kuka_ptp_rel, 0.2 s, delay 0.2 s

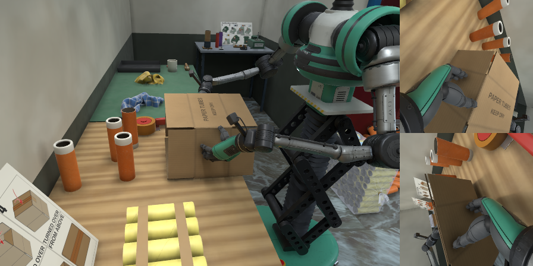R joints 9 42 -21 88 113 -55 47, 452 -137 159, -11 99 12, 68 16 -72, 94, tips 15 -8 124, 20 100 125, 4 102 125, -13 102 122, -28 101 104. L joints -4 32 -6 108 73 -54 76, 449 134 163, 13 -98 -12, -67 -17 72, 73, tips 15 -8 127, 20 -94 127, 4 -98 126, -13 -101 122, -28 -101 104. Torso joints 363. Base. Camera 619 915 599, -14 -87 -47, -99 14 4

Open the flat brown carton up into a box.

R: PTP_REL {A1 3.73, A2 1.67, A3 -2.23, A4 0.91, A5 -0.41, A6 -2.96, A7 10.69}
R: GRIP(93.1)
R: SET_thumb({thumb_x -1.2, thumb_y -0.1, thumb_z 0.0})
R: SET_index({index_x 1.3, index_y 1.0, index_z -0.1})
L: PTP_REL {A1 5.06, A2 1.30, A3 -1.51, A4 -0.14, A5 1.00, A6 -7.43, A7 9.28}
L: GRIP(93.7)
L: SET_thumb({thumb_x 0.1, thumb_y 10.7, thumb_z -1.9})
L: SET_index({index_x 1.0, index_y -5.7, index_z -0.8})
L: SET_middle({middle_x 0.0, middle_y -3.7, middle_z 0.0})
